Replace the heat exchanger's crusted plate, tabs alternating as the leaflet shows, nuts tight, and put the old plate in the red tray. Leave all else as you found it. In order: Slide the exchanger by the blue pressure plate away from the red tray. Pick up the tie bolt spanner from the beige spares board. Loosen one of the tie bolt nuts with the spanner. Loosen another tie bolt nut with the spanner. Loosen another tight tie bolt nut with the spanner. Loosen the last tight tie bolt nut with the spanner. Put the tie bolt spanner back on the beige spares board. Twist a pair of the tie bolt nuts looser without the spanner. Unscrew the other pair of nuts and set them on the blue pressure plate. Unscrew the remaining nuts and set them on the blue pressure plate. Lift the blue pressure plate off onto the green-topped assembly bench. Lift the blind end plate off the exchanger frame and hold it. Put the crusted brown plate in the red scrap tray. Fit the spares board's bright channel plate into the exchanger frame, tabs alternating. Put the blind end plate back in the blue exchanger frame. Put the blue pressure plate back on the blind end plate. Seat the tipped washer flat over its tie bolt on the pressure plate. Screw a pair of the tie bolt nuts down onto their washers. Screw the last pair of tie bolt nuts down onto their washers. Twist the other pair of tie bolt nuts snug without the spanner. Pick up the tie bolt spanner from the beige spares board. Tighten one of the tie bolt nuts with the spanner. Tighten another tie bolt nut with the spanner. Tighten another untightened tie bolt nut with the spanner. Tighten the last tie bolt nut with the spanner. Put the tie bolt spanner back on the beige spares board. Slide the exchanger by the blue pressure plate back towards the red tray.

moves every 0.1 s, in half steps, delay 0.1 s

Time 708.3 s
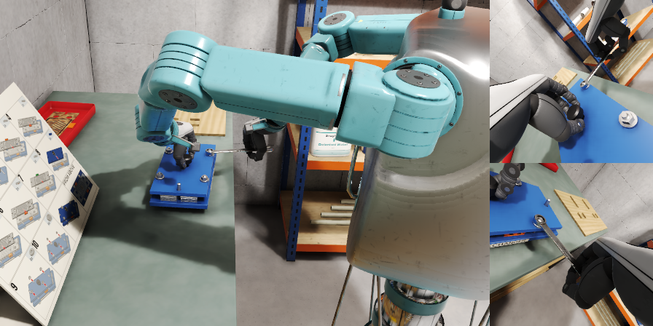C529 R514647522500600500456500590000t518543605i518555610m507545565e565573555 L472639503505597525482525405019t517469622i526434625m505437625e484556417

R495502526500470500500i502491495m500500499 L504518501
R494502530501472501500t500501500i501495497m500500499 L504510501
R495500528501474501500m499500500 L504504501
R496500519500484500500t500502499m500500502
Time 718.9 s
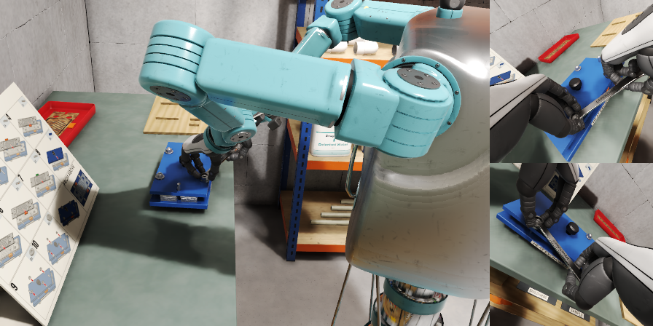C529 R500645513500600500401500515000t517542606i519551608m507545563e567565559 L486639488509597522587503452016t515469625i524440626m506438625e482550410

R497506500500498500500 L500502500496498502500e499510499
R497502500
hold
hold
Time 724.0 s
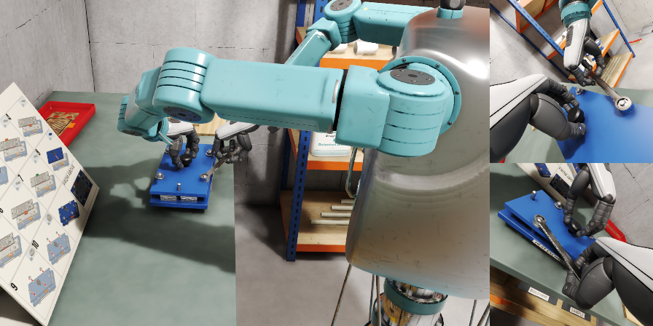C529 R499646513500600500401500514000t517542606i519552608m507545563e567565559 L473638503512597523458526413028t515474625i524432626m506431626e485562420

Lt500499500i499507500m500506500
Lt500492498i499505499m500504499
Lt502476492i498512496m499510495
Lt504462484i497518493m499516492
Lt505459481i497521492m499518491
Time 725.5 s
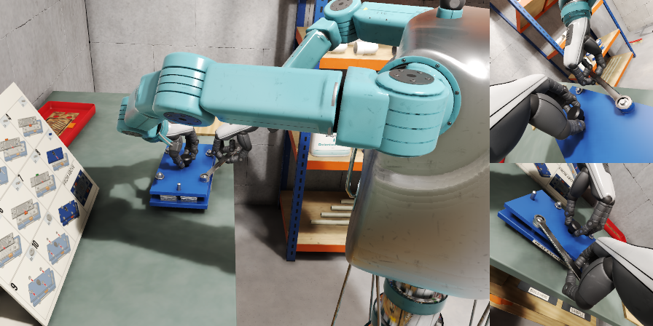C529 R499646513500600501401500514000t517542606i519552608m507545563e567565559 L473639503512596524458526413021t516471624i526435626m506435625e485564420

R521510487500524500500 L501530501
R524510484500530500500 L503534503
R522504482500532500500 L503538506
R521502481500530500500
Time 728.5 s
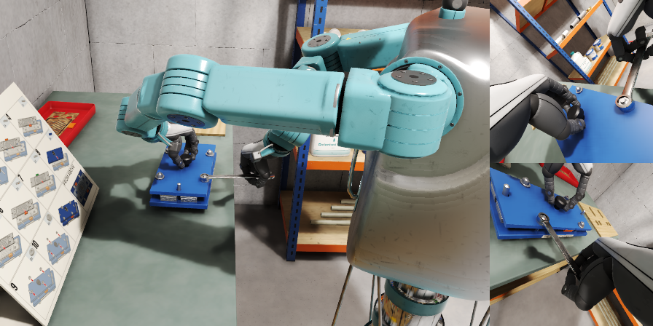C529 R514647491500600501450499586000t518541605i520552608m507544568e552584535 L472639504511597523458526413020t517470624i526435626m507435625e485565421

R498502476500526500500
R496502477500524500500i500498499
R497504486500516500500i500497499
Rt500502499i501495497m500500501
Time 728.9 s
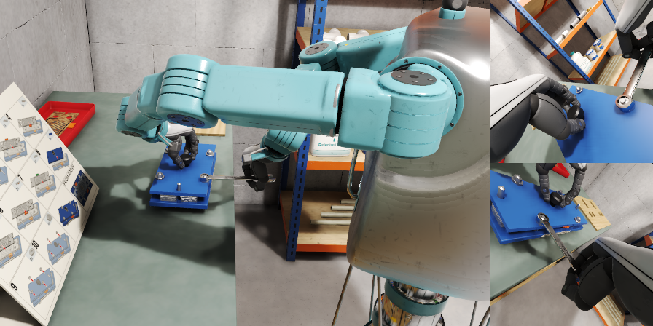C529 R514647487500600501466499594000t518541605i519554608m507544568e550587528 L472639504511597523458526413020t517470624i526435625m507435625e485565421

Rt501504498i502493496m500500499
Rt500501500i501496498m500500497
Rm500500498
R496502496499504499500m500500501
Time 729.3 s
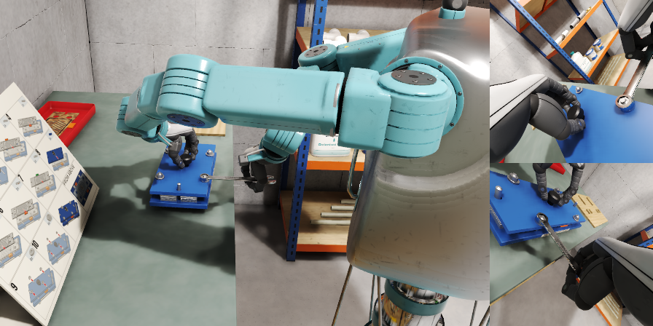C529 R514647486500600501467499594000t518541605i521552608m507544566e550587528 L472639504511597523458526413020t517470624i526435625m507435625e485565421

R494502486499514499500
R494502478500522500500e486500462
R492504471500526500500e482490455
R492504471499520501500t501503498i501491495e483488462
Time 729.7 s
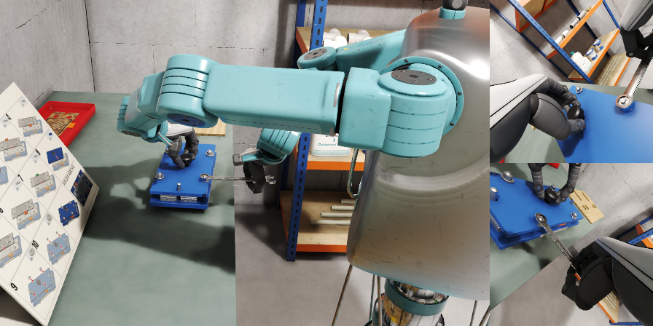C529 R513647485500600501479499598000t518542605i520556610m507545568e548587522 L472639504511597523458526413020t517470624i526435625m507435625e485565421

R495506476497508500500t501506497i502487493m500499498
Ri501486492m500500498
Rm500500497
Rt500501500i494490494m500500497
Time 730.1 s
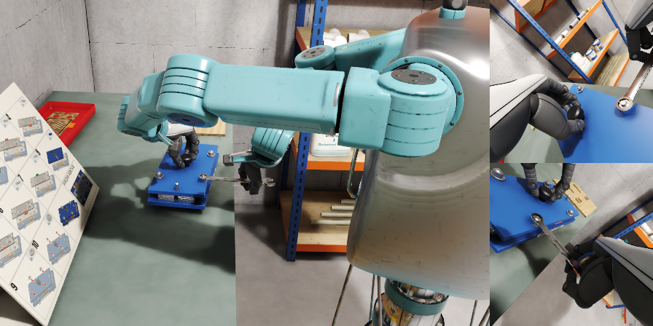C529 R513647483500600500487500599000t518545604i524555610m506545566e547586520 L473639504511597523457525413020t516470624i526435625m507435625e485565421

Rt500498501i497493496m500500497
R500504492m500499500
R500504500500488500500t501499501m500498502 L502536504
R500504511500478500500m500498503e506500522 L503534503
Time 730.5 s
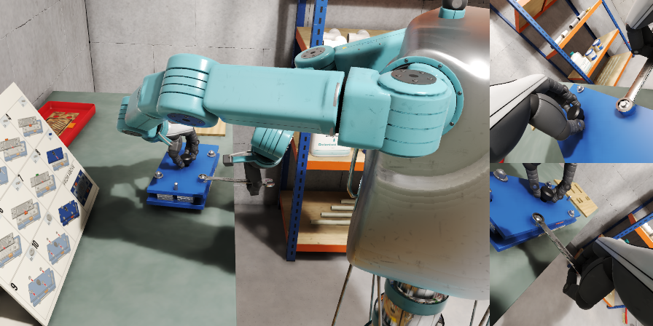C529 R513647482500600500485500599000t517543605i518555610m506546564e547586521 L472639504511597523457526413020t516470624i526435625m507435625e485565421

R499504521500474500500 L504528501
R497504527500474500500i501494497 L504522498
R494502530501474501500m500500502 L503514497
R497502527501476501500i501497498 L504508498
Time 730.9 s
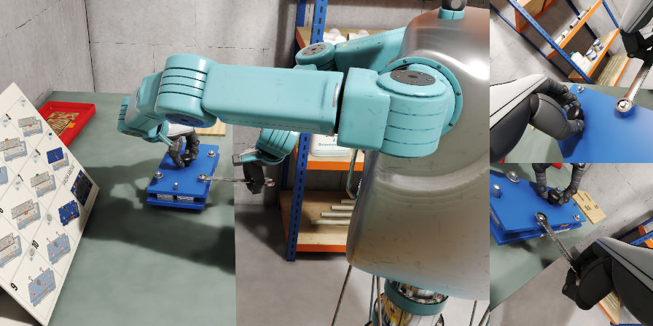C529 R512647486500600500468500595000t517542606i519552609m507544567e549585528 L473639504511597523458526413020t515470624i526435625m507434625e485564420

R498500517500486500500t501504498i501494496 L503506500
Rt501507497i502492495m500500499
Rm500500497
hold
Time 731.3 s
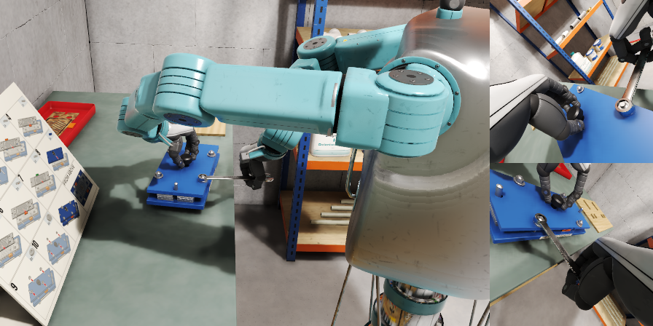C529 R512647489500600500460500592000t517542606i521551609m507544567e550583531 L473639504512596524458526413020t515470624i526435625m507434625e484564420

Ri499492494m500500497
Rm500501498
hold
R503500497i500493495m500501499
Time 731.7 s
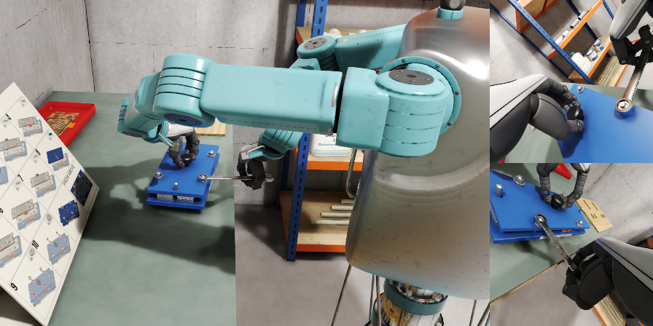C529 R512647489500600500460500592000t516542606i520551608m507544564e550583531 L473639504512596524458526413020t515470624i526435625m507434625e484564420

hold
hold
Ri498493495
hold
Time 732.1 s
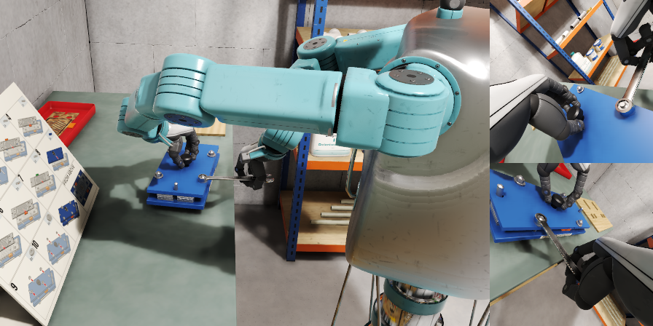C529 R512647489500600500460500592000t517542606i523550608m507545563e550584531 L473639504512596524458526413020t515470624i526435625m507434625e484564420

hold
Ri498494496 L503502500t503472489i496515495m499514494
L503498500t501491498i499505499m500504499
L501496499t500501500i500499500m500499500
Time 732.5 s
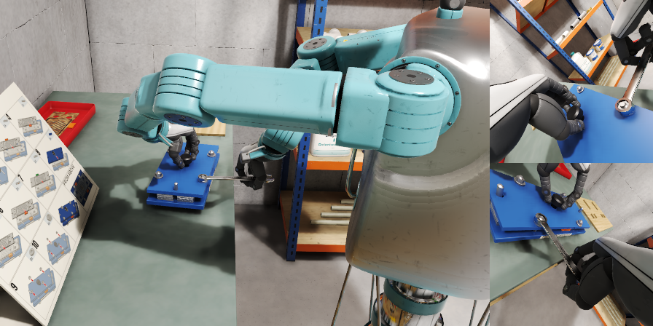C529 R512647489500600500460500592000t517542606i523550608m507545563e550584531 L473639504512596524458526413021t515470624i526435625m506434625e484564419

L501494499t500501500i500498500
Ri497494496 L501484499t500501500i500498500m500498500
L503472497499498499500t500501500i500498500m500498500
L514460480489484498500t500505499i500495499m500494499e489448468
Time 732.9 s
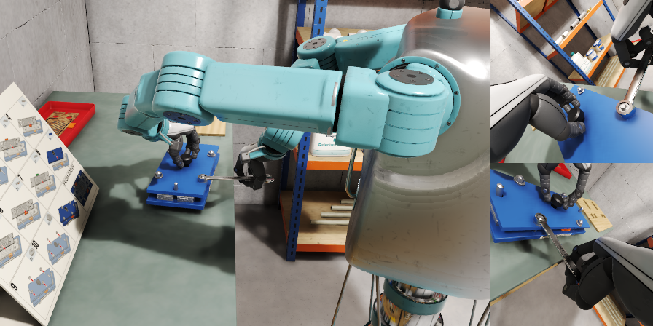C529 R512647489500600500460500592000t517542606i523550608m507545563e550584531 L473637503512597523458526413027t515474624i526433626m506432626e484561418

Ri497495496 L528456461479468494500t500507500i499494500
Rt502506497 L539472446473456488500t500506500i498495500m500497500
L542500441470452485500
Rt503506496i502493495 L537524447471454484500t501501500
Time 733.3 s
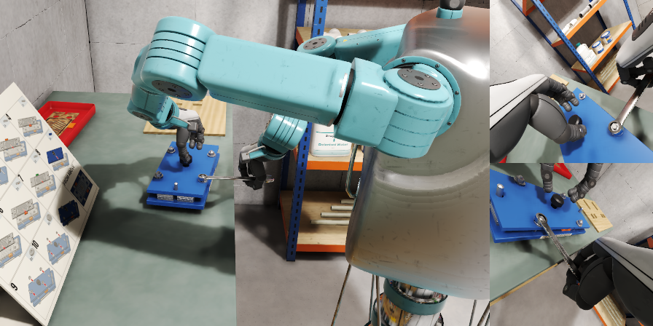C529 R512647489500600500460500592000t516542606i519551608m507545563e550583531 L479630495513598512481514403038t515480624i525427625m506426625e484544411

L527532457475460482500
L515524475484476488500
Rt502506497i500493496 L505510491494490495500
hold
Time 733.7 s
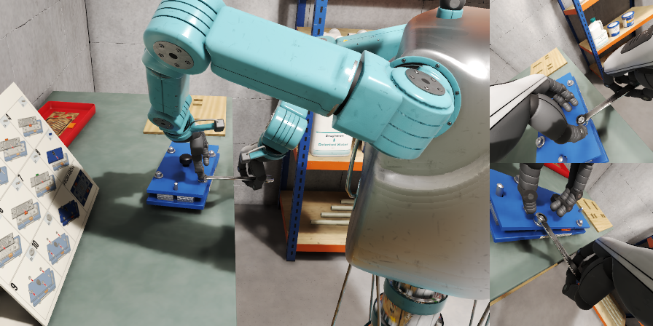C529 R512647489500600500460500592000t517542606i521551608m507545563e550584531 L484635487521598501505500400038t515480624i524427625m506427625e485539412

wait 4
L501500501
hold
hold
hold
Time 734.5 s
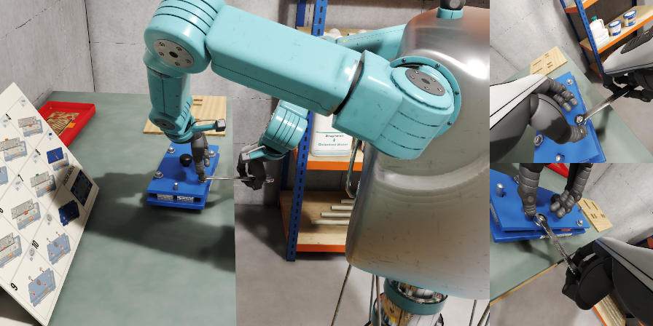C529 R512647489500600500460500592000t517542606i522551608m507545563e550584531 L484635487521598502506500400038t515480624i524427625m506427625e485539412

R503498500 L501512501504500501500t500496500i500505500m500505500
R503496500 L501522501507500501500
L500526500t500496500
L499520499
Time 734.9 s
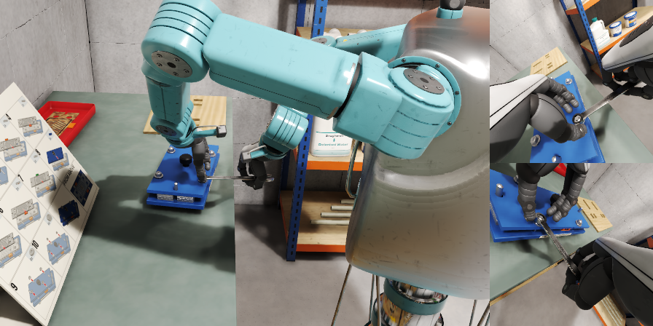C529 R513647489500600500460500592000t517542606i522551608m507545563e550583531 L484638487521598504505503400030t516476624i524431625m506431625e484543411

L500512500t500491498i499505499m500505498
Lt500501500i500501500m500501500
Lt500495499i499503499m500503499
Lt500503501i500498500m500497501
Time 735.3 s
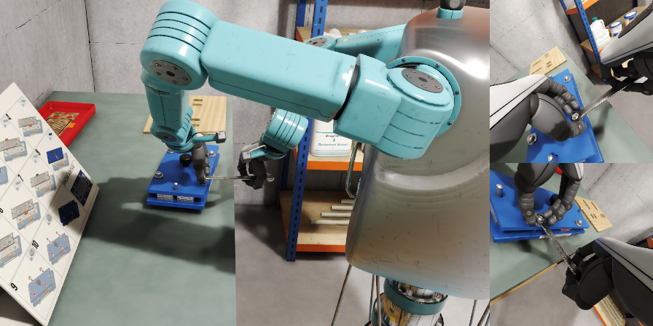C529 R513647489500600500460500592000t517542606i522551608m507545563e550583531 L484640487521598505505504400023t516472623i523434625m506434624e483545411

hold
Lt500499501i500503501m500503501
L501500499t500497501i500503501
Lt500496500i500504500
L500502497m500501500
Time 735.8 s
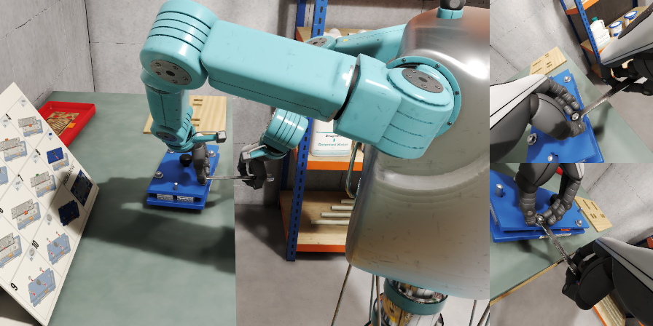C529 R513647489500600500460500592000t517542606i522551608m507545563e550583531 L485640487521598505505504400020t516471625i524436626m506437625e483544411

Lt500492498i500505499m500504499
Lt501486496i499507498m500507497
Lt501483494i499509497m499509496
Lt501488496i499506498m499507497
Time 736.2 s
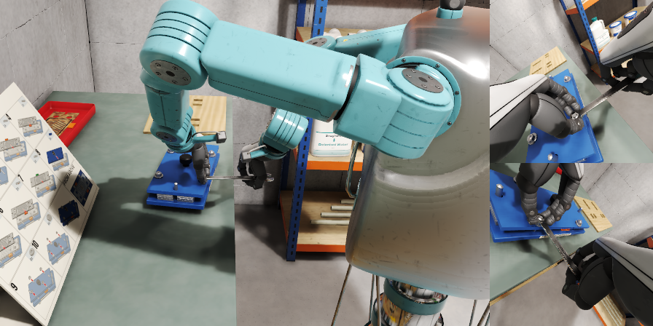C529 R513647489500600500460500592000t517542606i522551608m507545563e550583531 L485640487521598505505504400013t516466623i524439625m507438625e483544410

Lt501490497
Lm500506498
Lt500492498i499504499m500505498
Lt500494499m500504499
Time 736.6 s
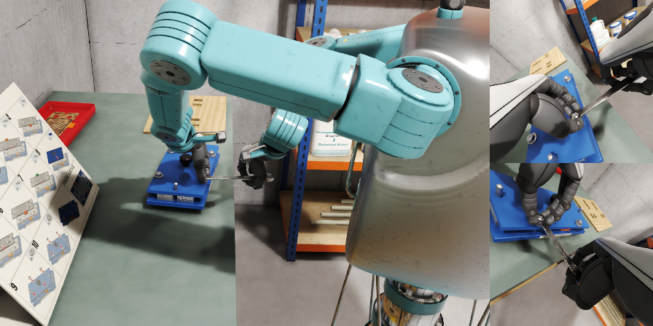C529 R513647489500600500460500592000t517542606i522551608m507545563e550583531 L485640487521598505505504400013t516466623i524439625m506438625e483544410

Lt500495499i499503499
Lt500494498
Lt500494498i500503499
Lt500495498m500503499
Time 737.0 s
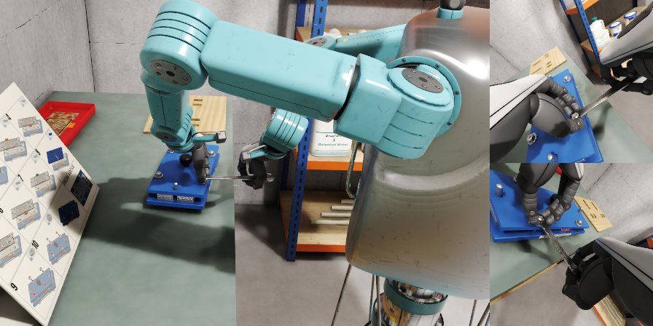C529 R513647489500600500460500592000t517542606i522551608m507545563e550583531 L485640487521598505505504400013t515467624i523439625m506438625e483544410

Lt500495499
R500498500 L500500500
R500496500 L500498500t500494499m500504499
R500494500 L500494500
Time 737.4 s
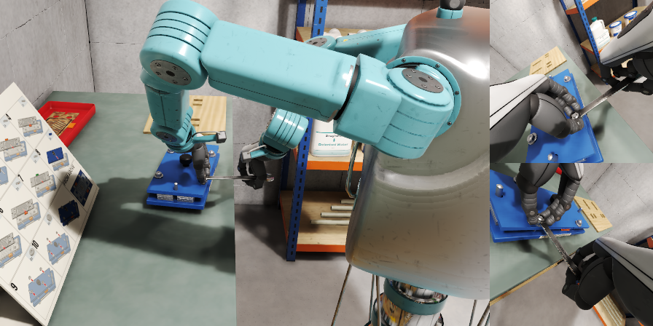C529 R513647489500600500460500592000t517542606i522551608m507545563e550583531 L485640487521598505505504400014t515467624i524439625m506438625e483544410

R500490500 L500490500t500497499i499501500m500502499
R500486500 L500486500t500498499m500502499
R500482500 L500482500t500499499m500501499
R500478500 L500478500i500501500
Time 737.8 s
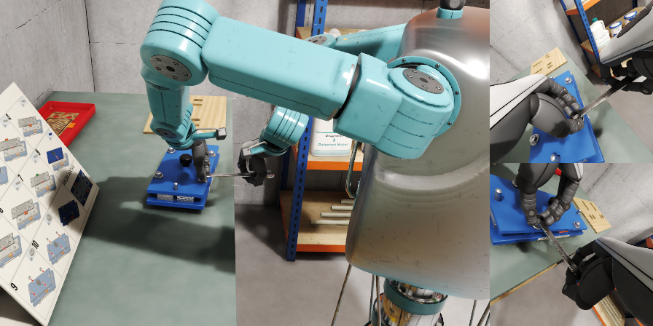C529 R513644489500600500460500592000t517542606i522551608m507545563e550582531 L485637487521598505505503400015t515468624i523439625m506438625e484542410

R500472500e490470502 L500472500t500497500
R500470500e486456500 L500472500t500495499i500502499m500503499
R499480499e490468499 L500480500t500493498i500503499m500504499
Lt500494498
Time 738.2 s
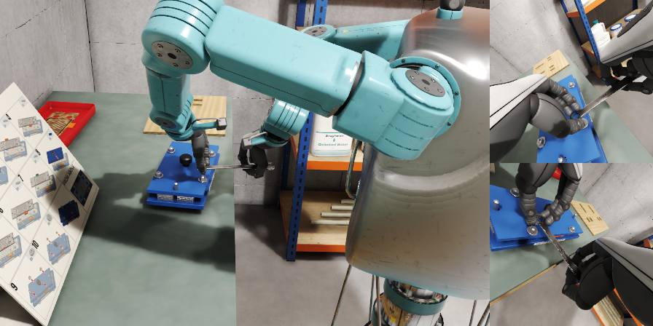C529 R513639489500600500460500592000t517542606i522551608m507545563e548576532 L484632487521598505506504400014t515468624i524439625m506438625e485538410

R500500500
Lt500495499
hold
R499498510500492500500 L500500503503492500500m500503499
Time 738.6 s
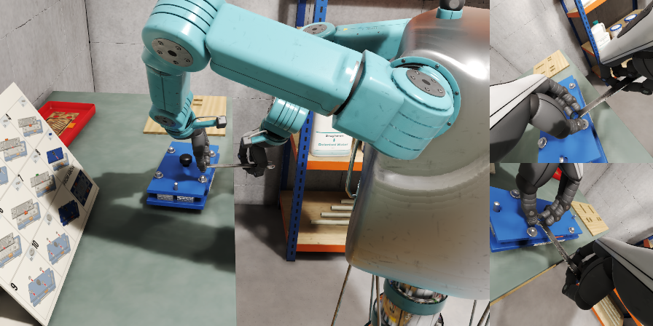C529 R513639489500600500460500592000t517542606i522551608m507545563e548576532 L485632487521598505505503400014t515468624i524439625m506438625e485538410

R498494528500478500500 L500498506506480497500t500496499i499502500
R497490544500468500500 L502498510508468494500i499501500m500502499
R497490550500464500500 L503498511511464494500t500497499
R496490548500464500500 L506498511511464497500t500498500i500501500
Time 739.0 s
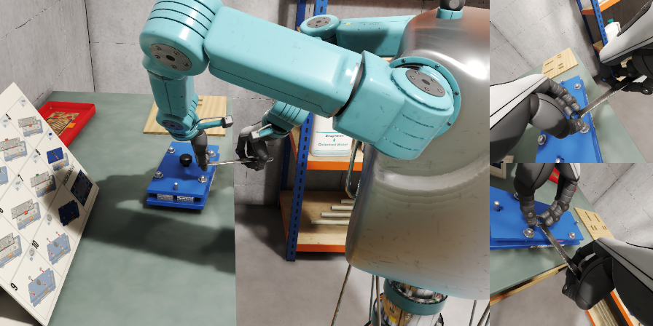C529 R512637496500600500443500582000t517542606i522551608m507545563e552571541 L485631489522597514525508403014t515468624i523439625m506438625e484539406

R493490545500464500500e536464555 L505496510511464497500m500502500
R491488544500464500500 L506496511511464497500
R489488544500464500500 L506498511511466497500t501497499
R487492546500462500500 L507500513507464498500t501498499i500500499m500501499
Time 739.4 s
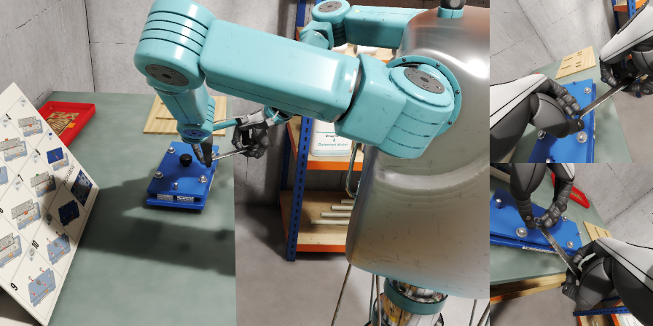C529 R510635506500600500424500565000t517542606i522551608m507545563e560565552 L486631492519594527548515414015t515468624i523439625m506438626e482544402

R486498550500462500500 L508498518500464500500t501499499e499512516
R486502553500462500500 L509498522494462500500t500499500e501512528
R483502553500462500500 L511500524493462499500t500497499e501520534
R480502550500462500500 L511500524493462499500t501493499i500502500m500503499e503522538
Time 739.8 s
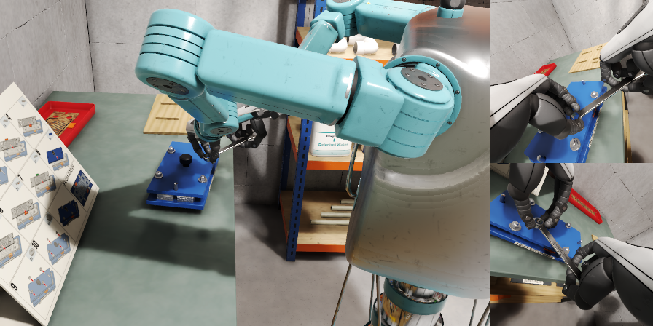C529 R507635516500600501409500541000t517542606i522551608m507545563e570561562 L487630496512595529570513430015t515469624i524439625m506438625e482547407

R479502549500462500500 L509500525493462499500t501490498i499504500m500504499e507512548
R479504546499462501500 L509498525493460499500t501490497i499504499m500505498e513504559
R476504543499462501500 L509498525494460497500t501492498e518504563
R476504540499462499500i499492495 L508498524494460497500t500495499i500503499m500504499e514514552
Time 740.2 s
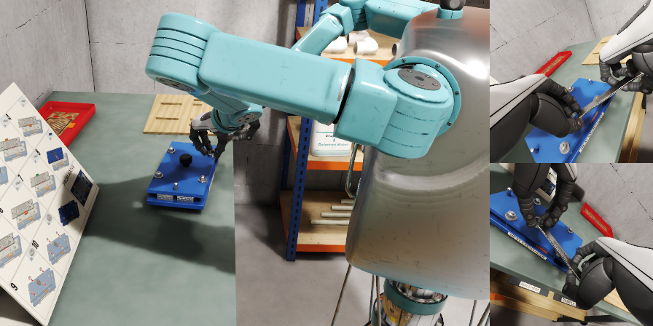C529 R503636526500600500401500515000t517542606i522551608m507545563e578558567 L489630501506596527587509451013t516467624i523439625m507438625e484549418

R473502538500462500500 L506498525494462497500t500497499i500502500m500503499e513532545
R474504536500462500500i499493496 L508500524493462496500t500497499i500501500e513546542
R473502535500460500500 L508500524494462497500t500498499m500502499e518540548
R473502532500460500500e483482489 L508500524496462496500t500498500
